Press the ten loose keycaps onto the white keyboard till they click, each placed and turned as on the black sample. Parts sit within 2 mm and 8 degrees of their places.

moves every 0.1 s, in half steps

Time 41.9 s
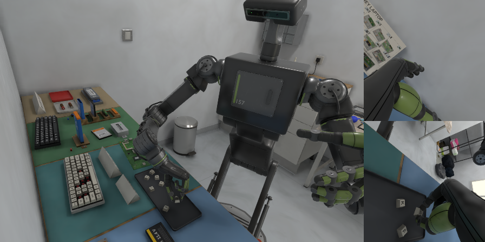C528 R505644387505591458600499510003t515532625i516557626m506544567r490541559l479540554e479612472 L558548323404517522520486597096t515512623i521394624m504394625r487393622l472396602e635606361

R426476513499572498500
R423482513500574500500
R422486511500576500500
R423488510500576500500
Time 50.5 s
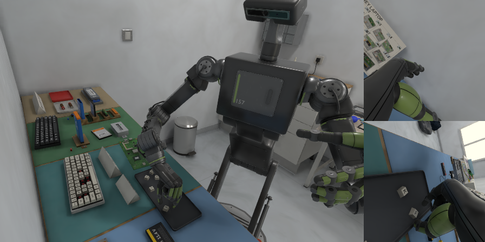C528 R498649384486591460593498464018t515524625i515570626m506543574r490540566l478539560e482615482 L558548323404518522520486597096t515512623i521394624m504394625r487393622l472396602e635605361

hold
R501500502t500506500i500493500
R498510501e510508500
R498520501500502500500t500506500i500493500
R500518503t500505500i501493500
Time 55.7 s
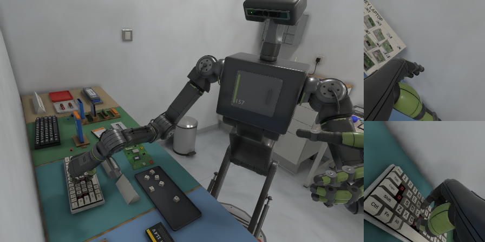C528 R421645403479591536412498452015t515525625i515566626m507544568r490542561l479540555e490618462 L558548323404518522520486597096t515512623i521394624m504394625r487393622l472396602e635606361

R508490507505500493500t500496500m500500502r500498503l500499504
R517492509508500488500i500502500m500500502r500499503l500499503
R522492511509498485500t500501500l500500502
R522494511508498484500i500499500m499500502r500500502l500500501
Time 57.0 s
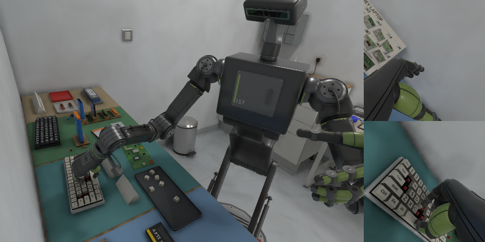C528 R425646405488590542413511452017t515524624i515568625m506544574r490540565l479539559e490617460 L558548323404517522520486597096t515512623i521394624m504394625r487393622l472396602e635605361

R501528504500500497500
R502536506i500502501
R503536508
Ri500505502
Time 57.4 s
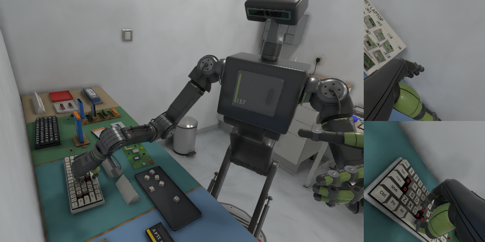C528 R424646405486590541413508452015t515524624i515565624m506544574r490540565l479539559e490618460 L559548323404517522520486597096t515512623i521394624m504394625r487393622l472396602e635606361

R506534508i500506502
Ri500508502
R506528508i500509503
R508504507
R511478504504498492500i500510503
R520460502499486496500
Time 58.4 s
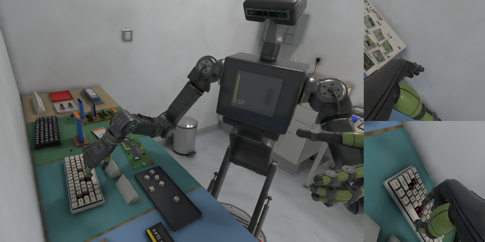C528 R436635406480593531432510427019t515524624i515571626m506544574r490540565l479539559e491621470 L558548323404517522520486597096t515512623i521394624m504394625r487393622l472396602e635606361

R578486504486436488500
R581496505489434486500
R581502505489432483500
R581506505491432482500
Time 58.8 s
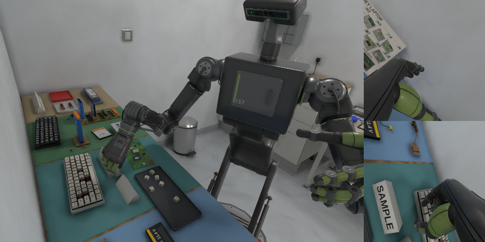C528 R454634406479597511477506403018t515524624i515570626m506544574r490540565l479539559e494624482 L558548323404518522520486597096t515512623i521394624m504394625r487393622l472396602e635605361

R578510504492434481500
R577518503495434481500
R574524503498434481500
R570536501498438481500e504502502
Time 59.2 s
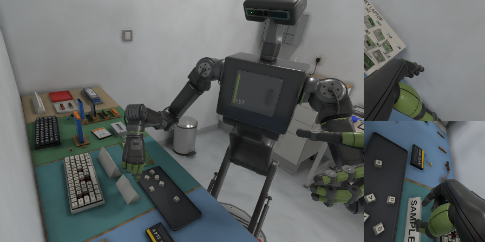C528 R471638406490599499528502404018t515524624i515570626m506544574r490540566l479539559e493623488 L558548323404518522520486597096t515512623i521394624m504394625r487393622l472396602e635605361

R561544500499448483500
R548546500502460486500
R534538501503472490500
R518522501502484496500
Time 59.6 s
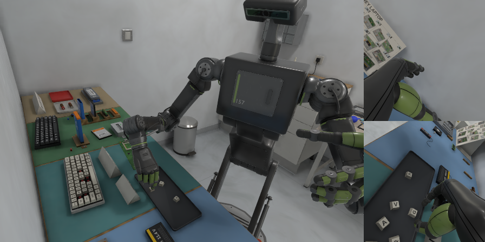C528 R482648405501600498556498417018t515524624i515570626m506544574r490540566l479539559e495624488 L558548323404518522520486597096t515512623i521394624m504394625r487393622l472396602e635605361

hold
hold
hold
R500510503500504500500t500504500i500493499
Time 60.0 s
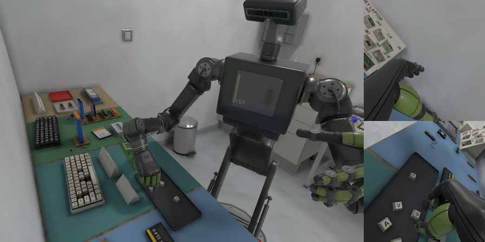C528 R483649405501600499558498419018t515524624i515570626m506544574r490540566l479539559e495624487 L558548323404518522520486597096t515512623i521394624m504394625r487393622l472396602e635605361

R502520503
R502520503500502500500t500504500i500494500
R501512502t500504500i500496500
Rt500504500i500496500
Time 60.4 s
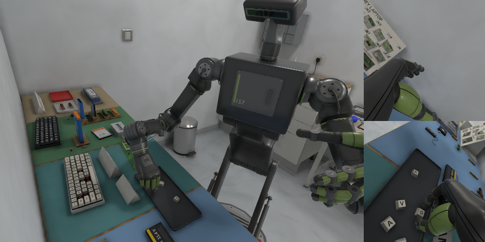C528 R483653405501600499557499418010t515528624i515562625m506544574r490540566l479539559e496625488 L558548323404518522520486597096t515512623i521394624m504394625r487393622l472396602e635605361

R501502502t500504500i500495500
Rt500505500i500495500
Rt500505500i501495500
Rt500506500i501495500
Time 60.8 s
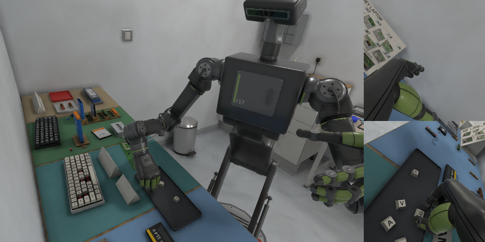C528 R483652406501600499557499418005t515531625i516558626m506544574r490540566l479539559e496625488 L558548323404518522520486597096t515512623i521394624m504394625r487393622l472396602e635605361

R502500499t500504499i500497499
R501488502t501508497i501493497m500500497r500501498l500500498
R498476501499504498500i501493497r500500497l501500497
R488468502497520500500t501509497i502491497m500500497
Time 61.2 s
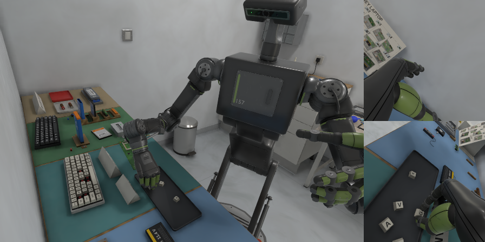C528 R482649405501600499554498416003t515532624i516557625m506544572r491540563l479539557e495624488 L558548323404518522520486597096t515512623i521394624m504394625r487393622l472396602e635605361

R477470503500536500500m500500497r500500497l501501497
R464470503500554500500m500500497r500500497e517508505
R454470503500566500500t501509498m500500497l500500498e524512501
R451472503500572500500m500500497r499500497l500501498e525514496
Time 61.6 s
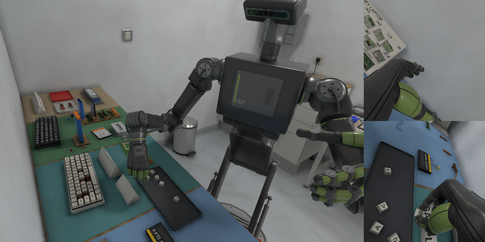C528 R474643406501600499514498401003t515532624i517557626m506544568r491540560l479540554e499626489 L558548323404518522520486597096t515512623i521394624m504394625r487393622l472396602e635605361

R448476503500578500500e526514487
R446480502500580500500m500500497r500501498e527514479
R447484504500578500500e526512469
R447486504501580502500
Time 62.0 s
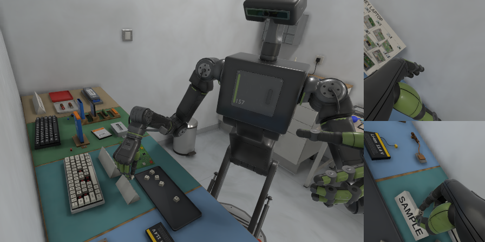C528 R462640406500600498455499411003t515532624i517557626m506544565r491541558l479541553e505629485 L558548323404518522520486597096t515512623i521394624m504394625r487393622l472396602e635605361

R446490502501580502500r499501499l500501499
R446490502500578500500
R447492501500578500500
R447494501503580500500e487490449
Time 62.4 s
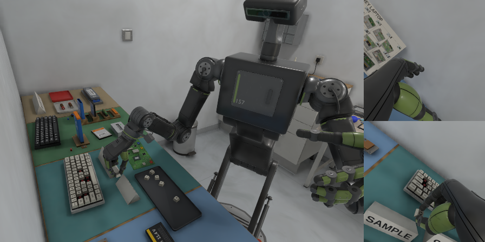C528 R450638407500600498412499452003t515532624i517557626m506544565r490542557l478542552e509630474 L558548323404518522520486597096t515512623i521394624m504394625r487393622l472396602e635605361

R447494501503580500500e471482451
R444492504500580500500e464476449
R446494502500578500500e470474440
R444496504500580500500e477470429
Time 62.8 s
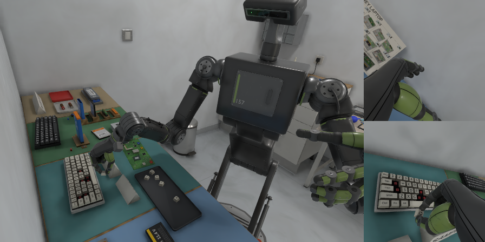C528 R437637407499600500401499510003t515532624i517557626m506544565r490542557l478542552e502626463 L558548323404518522520486597096t515512623i521394624m504394625r487393622l472396602e635606361

R447500504500580500500
R446502502500580500500
R446506502500578500500
R450510504500574500500
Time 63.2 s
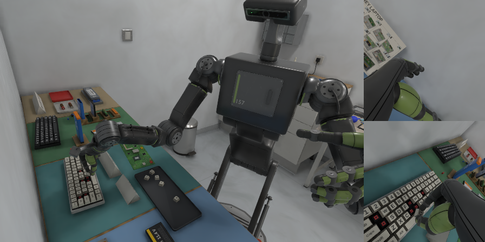C528 R425639408500600500424500565003t515532624i517557626m506544565r490542557l478542552e497616446 L558548323404518522520486597096t515512623i521394624m504394625r487393622l472396602e635606361

R453516505500568500500
R463518504501554502500
R473516504500540503500
R485508504498522501500
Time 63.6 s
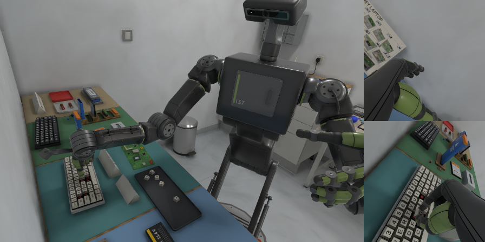C528 R418643408499600500453499588003t515532624i517557626m506544565r490542557l478542552e490602436 L558548323404518522520486597096t515512623i521394624m504394625r487393622l472396602e635606361

Rt502509498r500501500
R502498503500502500500
hold
R501498502
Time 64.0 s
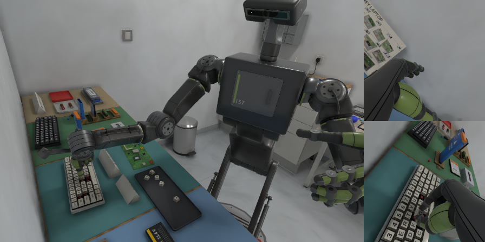C528 R418643408499600501455499589003t516532625i517557626m506544565r490542557l478542552e489601435 L558548323404518522520486597096t515512623i521394624m504394625r487393622l472396602e635606361

R501500502
R504506502504498499500
R507514502507500499500
R504512502506500501500
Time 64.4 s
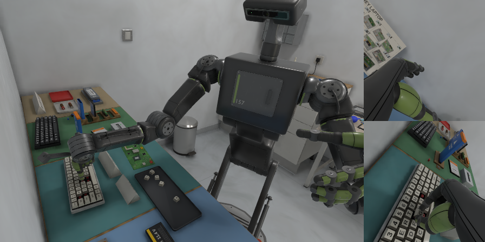C528 R419645408500600504455496589003t516532625i517557626m506544565r490542557l478542552e489600434 L558548323404518522520486597096t515512623i521394624m504394625r487393622l472396602e635606361

R502510503
hold
hold
hold
R501498502t501506498i500493498
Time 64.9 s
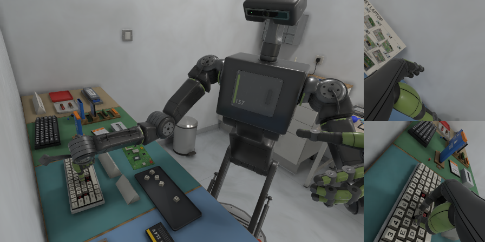C528 R419646408500600505455496589003t516532625i517557626m506544565r490542557l478542552e489600434 L558548323404518522520486597096t515512623i521394624m504394625r487393622l472396602e635606361

R501500502t500502500i500498500
R501498502t500499500i500501500
R501496502t500497500i500503500
R501492502t500495500i500505500
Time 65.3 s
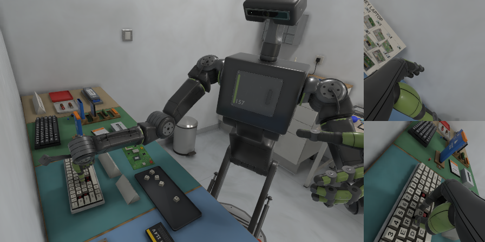C528 R419646408500600505455496589006t516531625i516559626m506544565r490542557l478542552e489600434 L558548323404518522520486597096t515512623i521394624m504394625r487393622l472396602e635606361

R503490500499500498500t500490499i499512499m500499504r500498503l500499502
R507490492492498496500t499494500i499510500m500499505r500498504l501497503
R510492484483498495500t499497500m500500503r500497504l500499503
R513494482481498492500t500501500m500500502r500498503
